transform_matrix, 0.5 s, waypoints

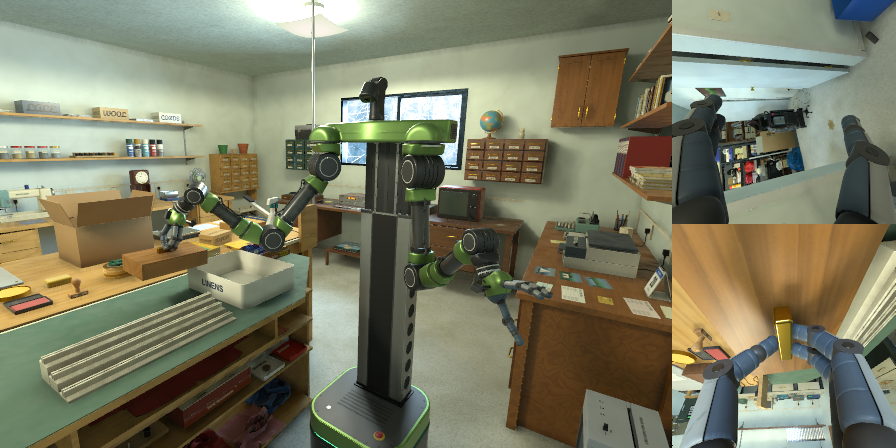R 618 -560 206, 43 3 -90, -6 100 0, 9, tips 0 -13 143, 12 14 146, -12 14 145. L 368 636 197, 55 78 -31, -18 -25 -95, 126, tips 0 75 145, 12 -74 147, -12 -74 147. Base. Camera 1253 727 587, -78 -59 -22, -60 80 1
right matrix: -0.903 -0.060 0.425 0.618 -0.055 0.998 0.025 -0.560 -0.426 -0.001 -0.905 0.206; gripper: 0.009; thumb: 0.000 -0.013 0.143; index: 0.012 0.014 0.146; middle: -0.012 0.014 0.145
left matrix: 0.819 -0.178 0.546 0.368 -0.574 -0.253 0.779 0.636 -0.001 -0.951 -0.309 0.197; gripper: 0.126; thumb: 0.000 0.075 0.145; index: 0.012 -0.074 0.147; middle: -0.012 -0.074 0.147
base: 0.000 0.000 0.000

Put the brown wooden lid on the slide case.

right matrix: -0.904 -0.060 0.422 0.435 -0.055 0.998 0.026 -0.651 -0.423 0.000 -0.906 0.210; gripper: 0.000; thumb: 0.000 0.013 0.129; index: 0.012 -0.010 0.133; middle: -0.012 -0.009 0.134
left matrix: 0.819 -0.177 0.546 0.368 -0.574 -0.253 0.779 0.636 0.000 -0.951 -0.309 0.196
